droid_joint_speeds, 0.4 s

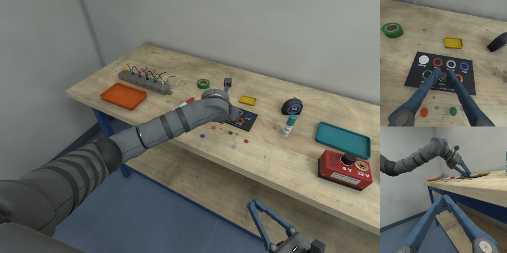R joints -24 20 -12 109 -66 44 -125, 390 -78 -22, 62 78 10, 78 -62 0, 0. L joints 48 19 -54 88 42 -79 -117, 716 59 26, 70 -16 -69, -22 -98 0, 18. Camera 96 25 577, 66 22 -72, 32 -95 0

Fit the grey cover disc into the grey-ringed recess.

[0.00, 0.00, 0.00, 0.00, 0.00, 0.00, 0.00, 1.00, 0.01, 0.00, 0.01, 0.01, 0.02, -0.02, 0.00, 0.83]
